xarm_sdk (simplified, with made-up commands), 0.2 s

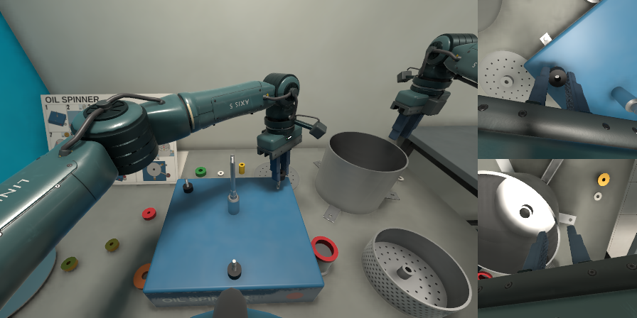R 573 -474 203, 0 0 -100, 22 -98 0, 30. L 484 -123 147, -13 -11 -99, -64 77 0, 24. Base. Head -2 38. Camera 115 -3 484, 79 -3 -62, -3 -100 0
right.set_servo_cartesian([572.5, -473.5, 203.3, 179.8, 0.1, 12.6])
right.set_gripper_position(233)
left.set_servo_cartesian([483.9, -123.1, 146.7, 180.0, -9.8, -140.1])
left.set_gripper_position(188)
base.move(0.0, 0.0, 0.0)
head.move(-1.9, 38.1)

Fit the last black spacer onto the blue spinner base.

left.set_servo_cartesian([483.9, -123.1, 140.7, 180.0, -9.8, -140.1])
left.set_gripper_position(127)
base.move(-0.1, 0.0, 0.0)
